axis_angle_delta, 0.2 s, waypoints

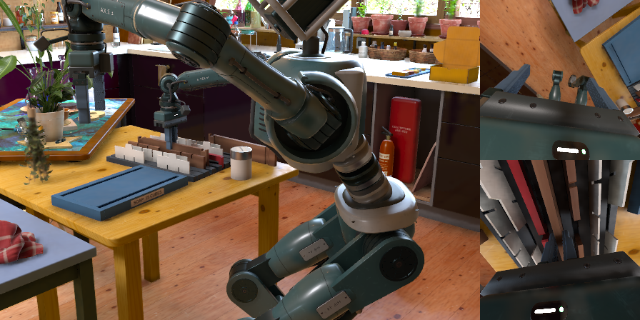R 422 -523 59, 0 1 -100, 57 82 1, 11. L 483 195 330, 0 0 -100, 0 -100 0, 110. Base. Camera 184 1298 564, 0 -96 -29, -100 0 0

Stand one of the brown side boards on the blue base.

right position: 1.1 1.9 5.8; rotation: -0.24 -0.93 0.28 0.3; gripper: 0.0
left position: 0.0 0.0 0.0
base: 0.0 0.0 0.0
